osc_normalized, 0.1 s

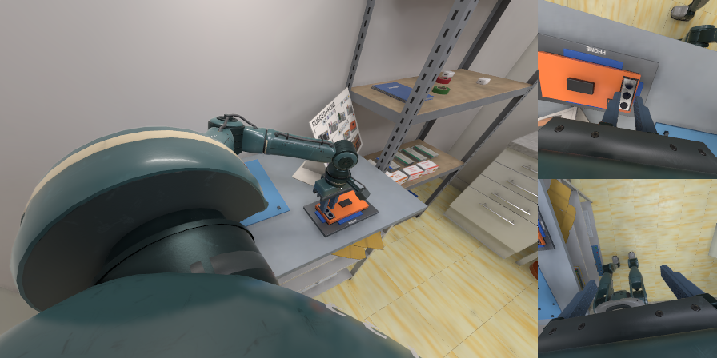R 328 -130 370, 0 0 -100, 0 -100 0, 110. L 452 314 60, 0 0 -100, -99 13 0, 24. Base. Head 58 43. Camera 73 70 563, 39 62 -68, 85 -53 0

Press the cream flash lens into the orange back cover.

[0.000, 0.000, 0.000, 0.000, 0.000, 0.000, -1.00, -0.076, 0.089, 0.019, 0.000, 0.000, 0.000, 0.57, 0.000, 0.000, 0.000, 0.000, 0.000]
